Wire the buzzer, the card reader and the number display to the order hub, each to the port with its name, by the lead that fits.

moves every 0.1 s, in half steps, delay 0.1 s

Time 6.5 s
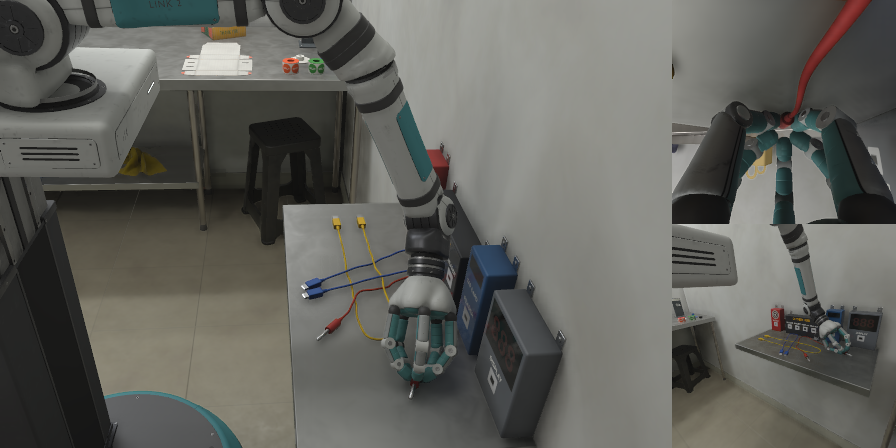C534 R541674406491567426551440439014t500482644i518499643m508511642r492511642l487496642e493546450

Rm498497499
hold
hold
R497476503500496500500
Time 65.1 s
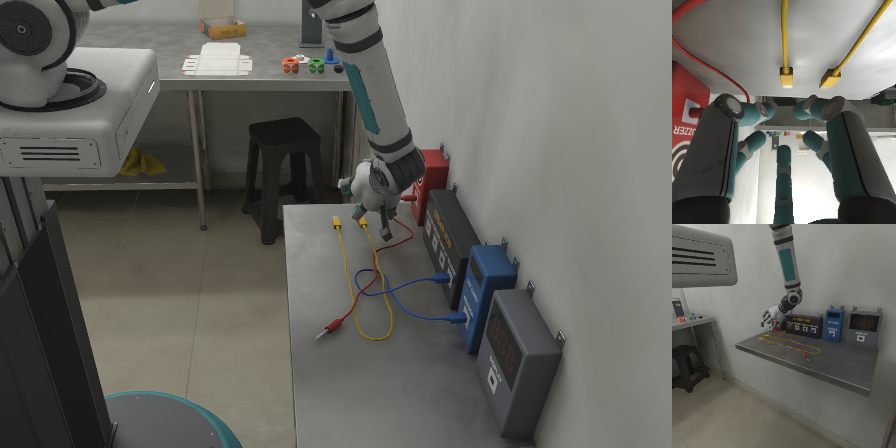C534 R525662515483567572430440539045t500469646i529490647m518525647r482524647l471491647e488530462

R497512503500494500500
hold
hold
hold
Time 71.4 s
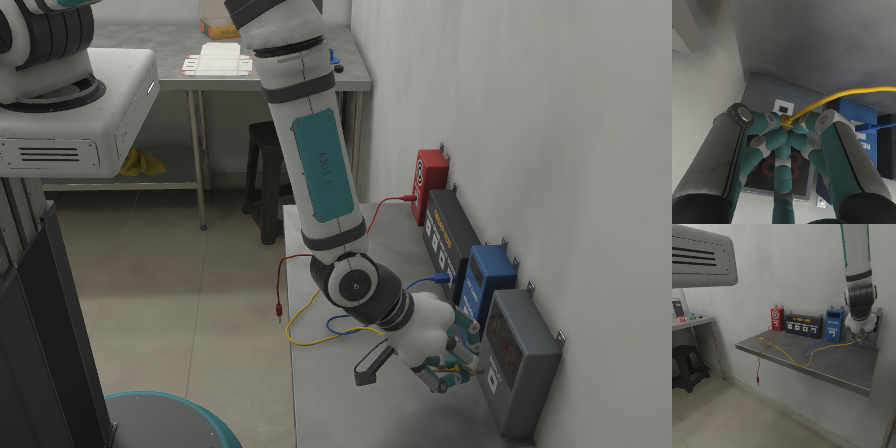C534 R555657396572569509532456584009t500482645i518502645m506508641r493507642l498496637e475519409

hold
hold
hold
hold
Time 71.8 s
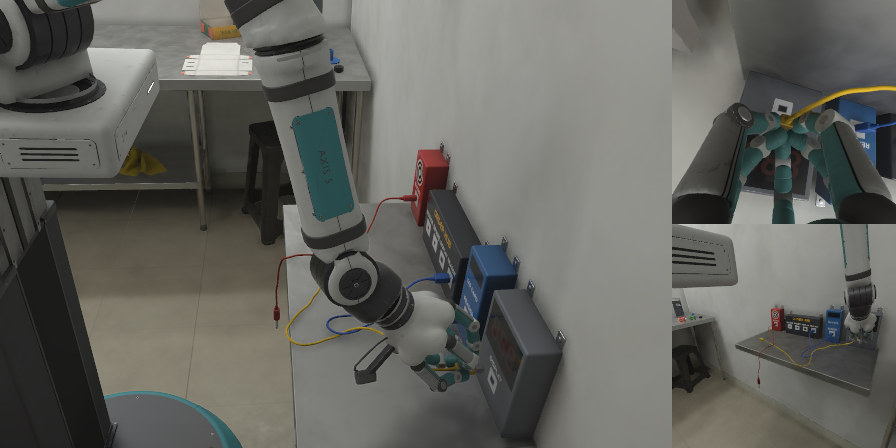C534 R554657396572569509532456584009t500482645i518502645m506508641r493507642l498496637e475519409

hold
hold
hold
hold
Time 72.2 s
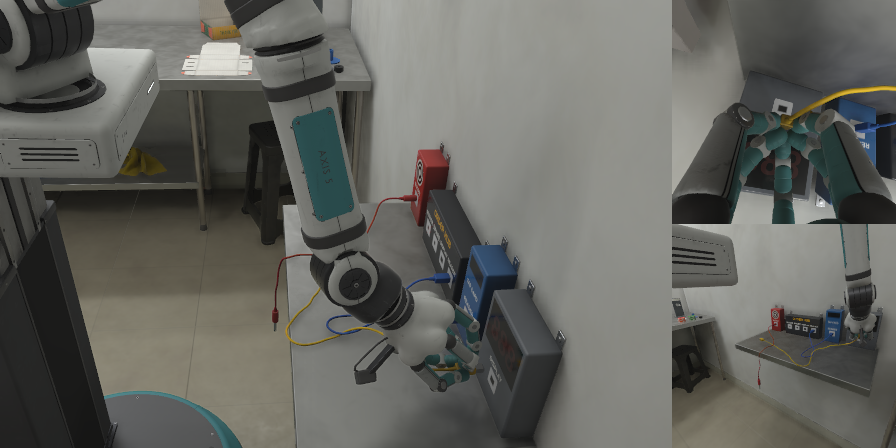C534 R554657396572569509532456584009t500482645i518502645m506508641r493507642l498496637e475519409

hold
hold
hold
hold
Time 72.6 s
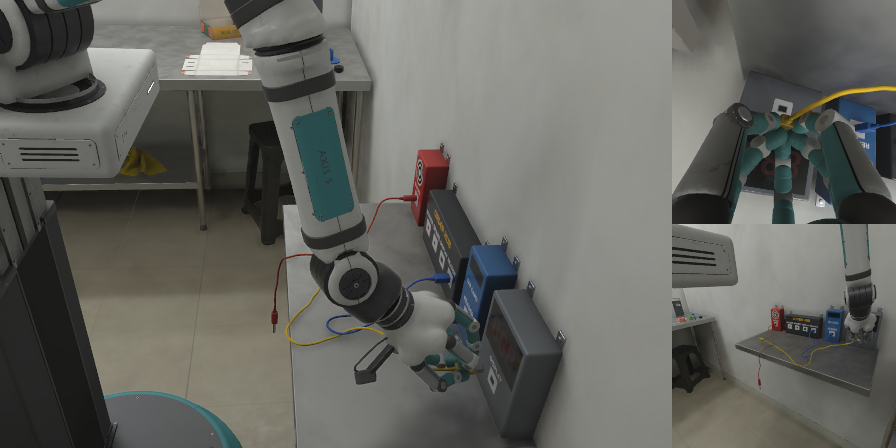C534 R554657396572569509532456584009t500482645i518502645m506508641r493507642l498496637e475519409

hold
hold
R500510500
R503520500503500500500
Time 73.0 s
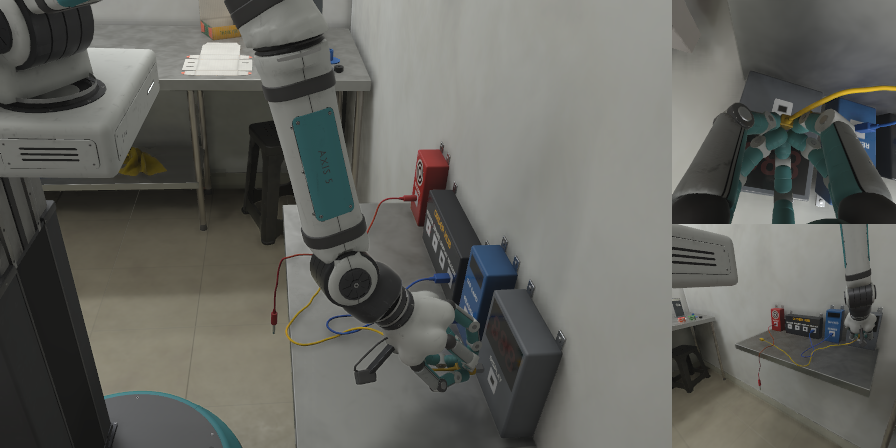C534 R554657396572569509532456584009t500482645i518502645m506508641r493507642l498496637e475519409

R507524502
R510524502501500502500
R510518502
R510510502
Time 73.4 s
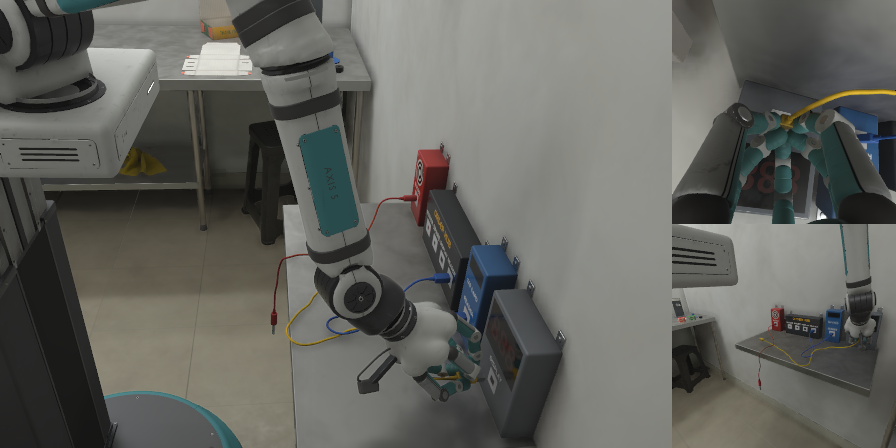C534 R557663396571569510532455583009t500482645i518502645m506508641r493507642l498496637e478525408

R508502501
R506500500
R504498502
R507498502
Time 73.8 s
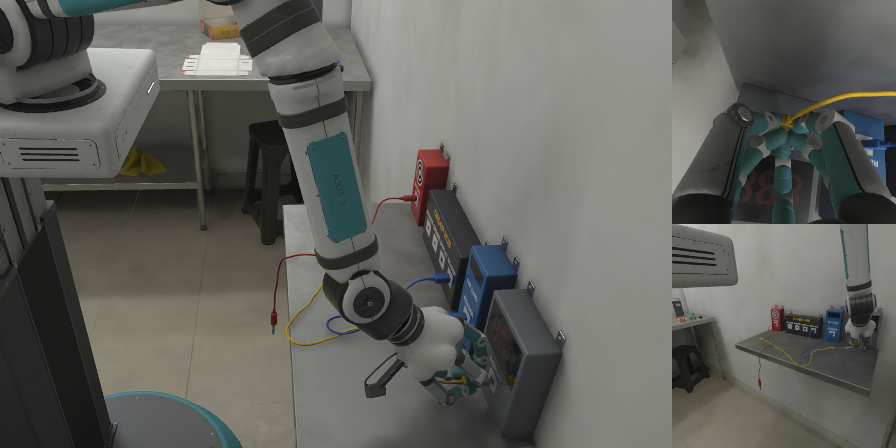C534 R559664396571569510532455583009t500482645i518502645m506508641r493507642l498496637e478527409

R511498501
R513498502
R510498502t499512494i487489495m498498499l498503502
R504498502t499514493i485490494m495494496r506494495l500504501
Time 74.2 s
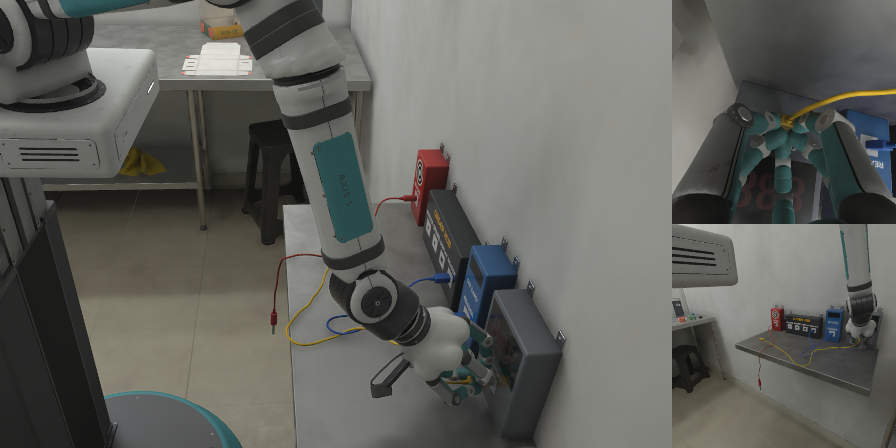C534 R561664396571570510532455583009t500482645i518501645m506508641r493507642l498496637e479527409

Rt499513493i486490494m496495496r505495495l499503501
Rt499515491i484491493m495493494r507493494l501504499
R501496502502498499500t499517489i478492489m493491492r509489490l505505496
R504496502502498496500t499518488i477492488l505505495
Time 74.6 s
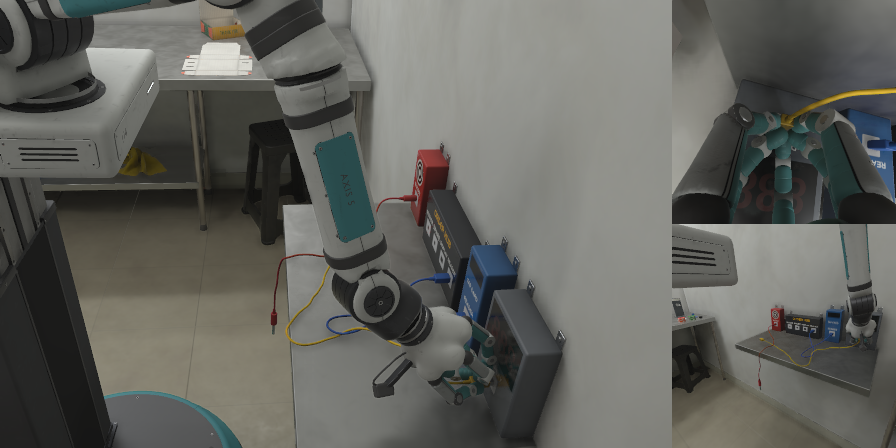C534 R561664397571570510532455583009t500483645i518502645m506508641r494507642l499497637e479528409

R507498502500500494500t499517490m492490492r509489490
R510498502499500493500t499516490
R511496501501500492500
R511496501502500493500t499517490i478492489m491489490l503505497
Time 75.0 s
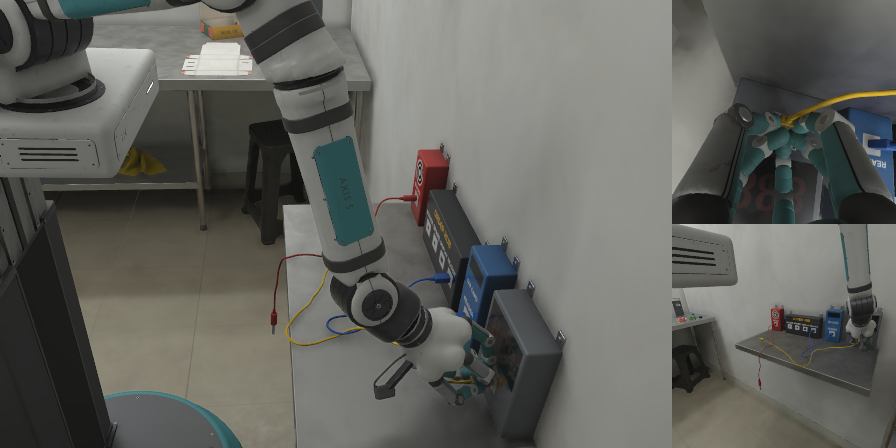C534 R562664397574567511530453583008t500483645i518502644m506507641r495506641l500496636e479529409

R510498502500500494500t499517490r509491492
hold
hold
R500496500t499513493i483497492m493492493r506494494l502504499
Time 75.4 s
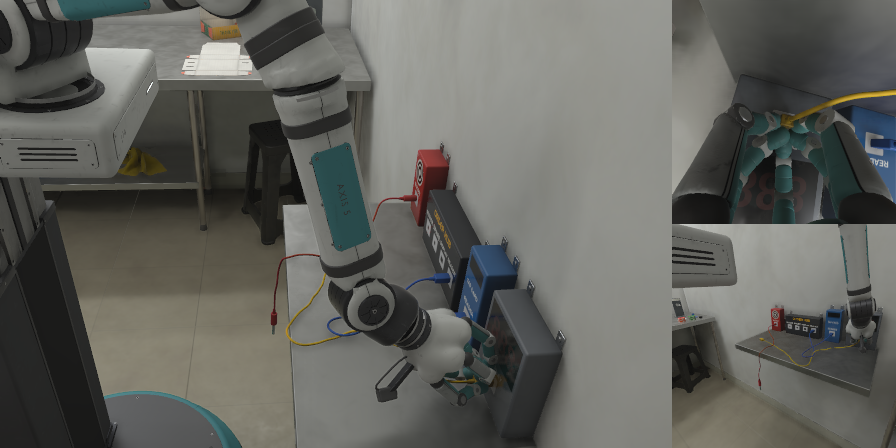C534 R563664397575565511529452583007t500483645i518502644m507507641r495506641l501496635e480530409

R494496500t500504498i494498498m497497498r502498498l501501500
R489498499t500499500i500499500m501500500r500500499l499500500
R483498499i500499500m501501500r500500499
R477498498i500499500r500501500l498500500
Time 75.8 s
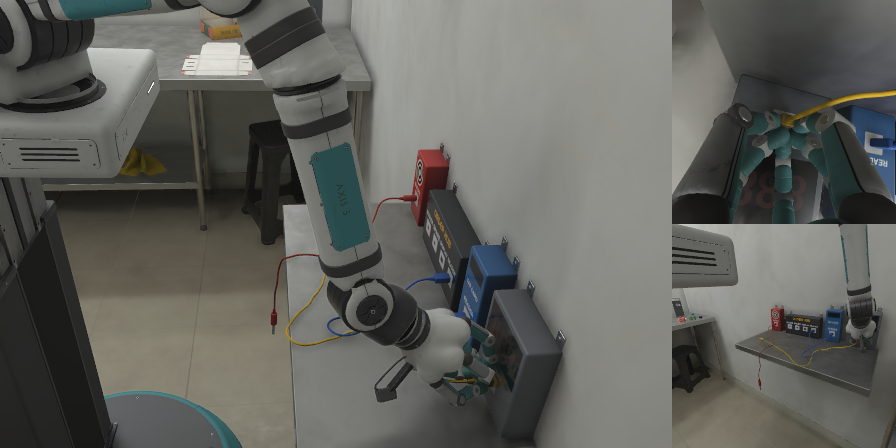C534 R562664397576565511529452583009t500481645i519502645m507508642r494506641l501496636e479529408

R477498498t500500499i500499499m501501500
Rt500497499i502499499m502503500r499502500l496499501
R496498501t500492501i506495500m506509502r494510502l485497506
Rt500491502i508494502m508512504r492513504l479496509
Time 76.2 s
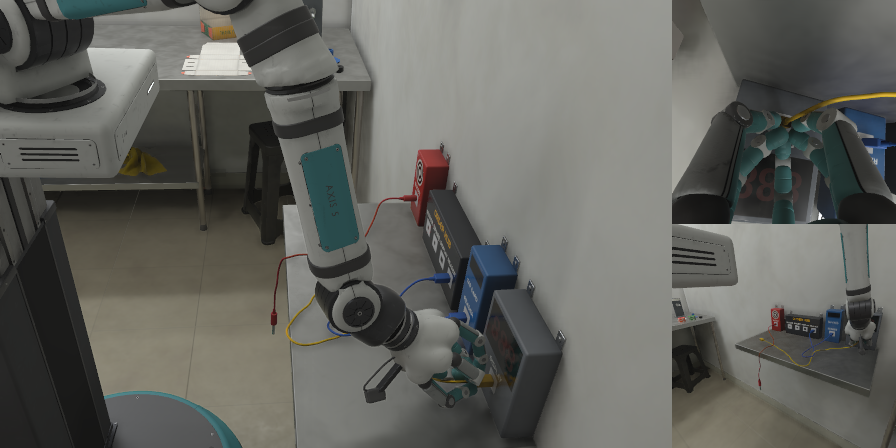C534 R559664396576565511529452583012t500480644i520501645m508509642r493508642l499495635e478528407

Ri506492502m507511504r492513504l479497509
Ri504494501m505508503r494509503l485498506
Rt500498500i503494501l491499503
Rt500499500r498503501
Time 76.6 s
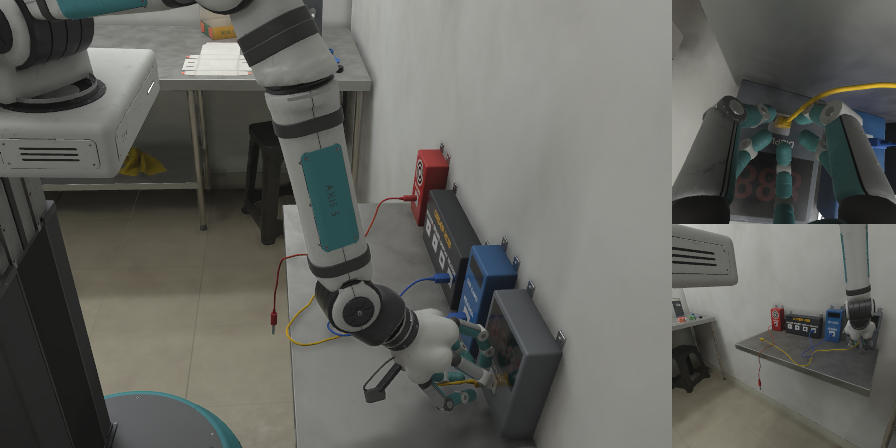C534 R558664396576565511529452583037t500472646i526494646m516521645r485521645l478492645e478528407

Ri502496501m501502501l497499501
hold
R494492505500498500500t500499500i503498500m501502500r499502500l498499500
R484476519502492499500m501501500l498500500
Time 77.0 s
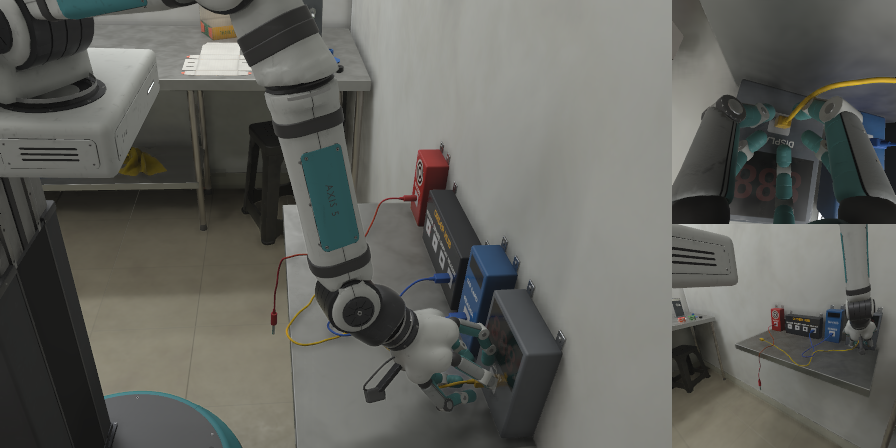C534 R558663397575565512528452583043t500471646i528489647m517524647r483524646l473491646e478528407

R475464538503484500500
R465466567504474502500i500501500
R461472589504468502500
R457480598504466502500i499502500
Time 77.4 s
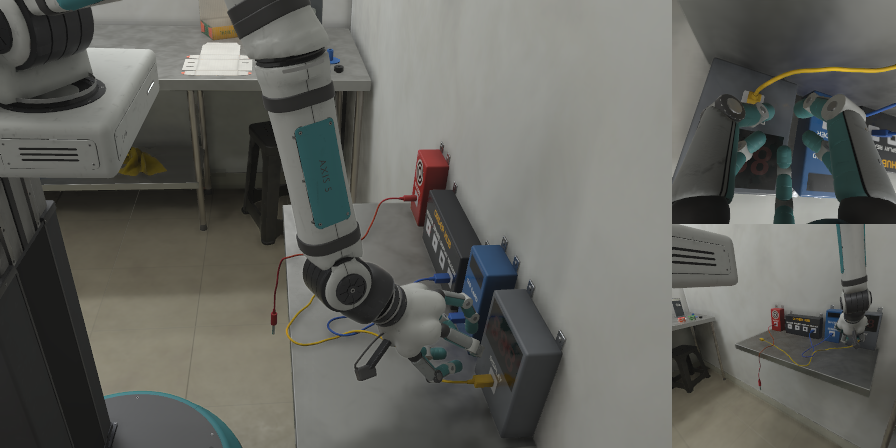C534 R552657408572565524517450585045t500470646i530489647m518524646r482525646l471491646e476522409

R459486599505468503500i499501500
R457492600505472503500
R459494599504474502500
R459496599504474502500
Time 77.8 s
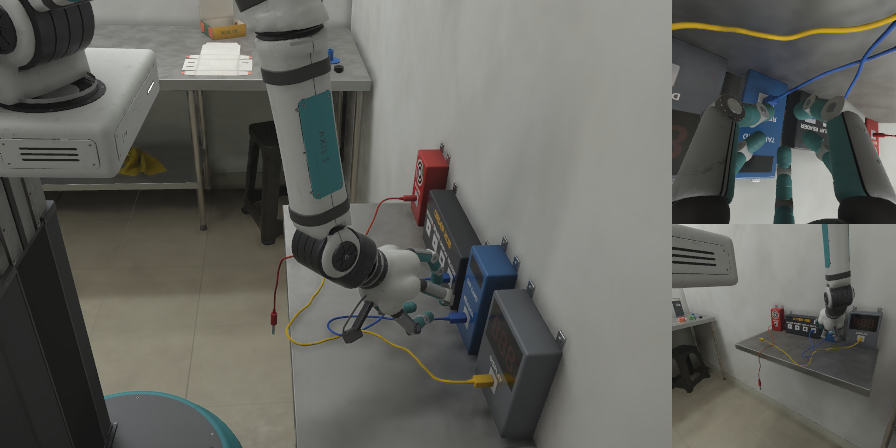C534 R542655433563565543496448585045t500470646i529490647m518524646r482525646l471491646e477516417

R460496601503474503500
R460498601503476503500
R459500599503476503500
R459500599503476503500
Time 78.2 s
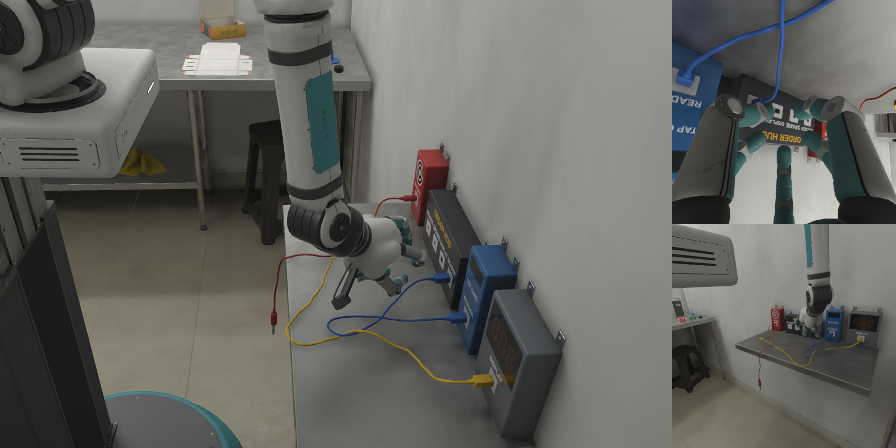C534 R533655456552566555482446582045t500470646i529490647m518524646r482525646l471491646e480514427

R459498599503476503500
R457498600504476505500
R459496599504476505500
R459498599503474503500
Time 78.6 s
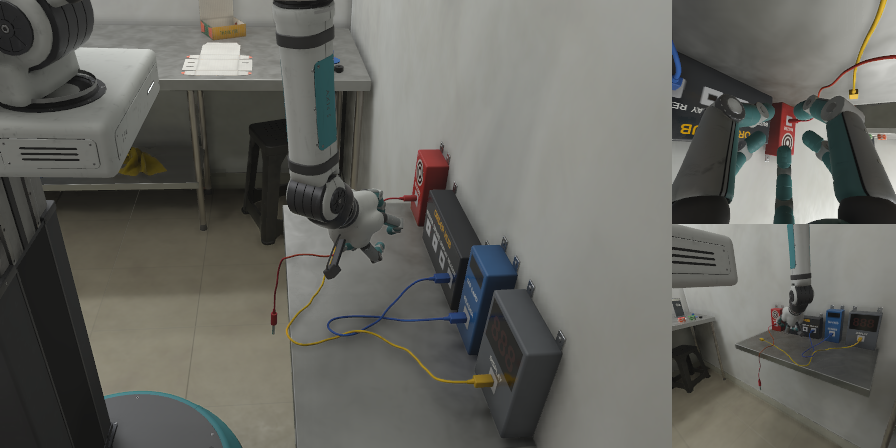C534 R524654479539566564469444577045t500470646i529490647m518524646r482525646l471491646e481513440

R460500598501472504500
R459506596501470504500
R461512592501466504500
R466522583502464506500
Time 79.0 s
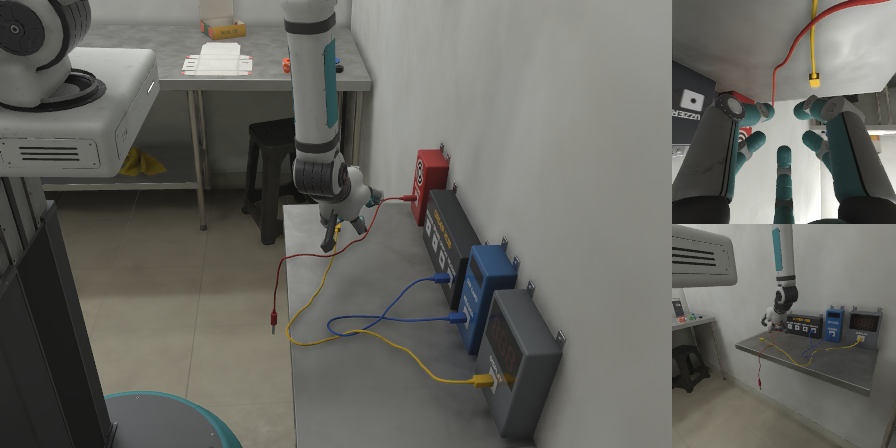C534 R515656501521567571454442568045t500470646i529490647m518524646r482525646l471491646e482514454

R473532563502466506500
R483536538501474504500
R492530518500484503500
R495514504
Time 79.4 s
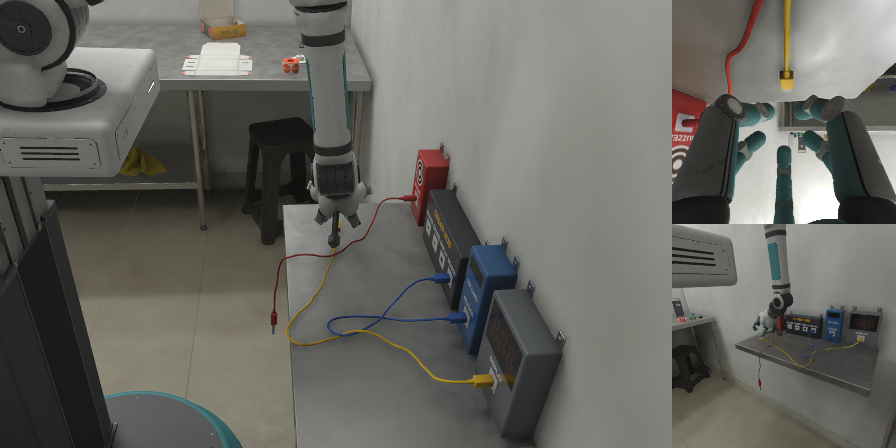C534 R511663511505567574444440558045t500470646i529490647m518524646r482525646l471491646e485521460

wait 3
R499498498
hold
R499498496
hold
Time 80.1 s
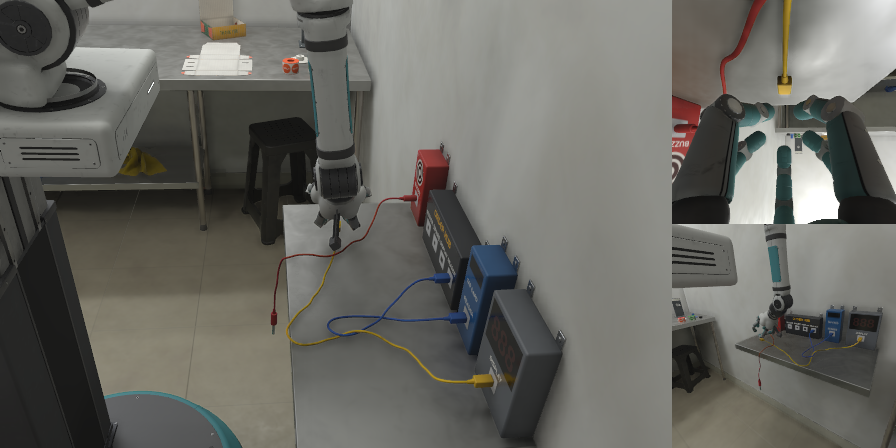C534 R511664511504567574444440557045t500470646i529490647m518524646r482525646l471491646e486523461

hold
hold
R498510501
R497524503
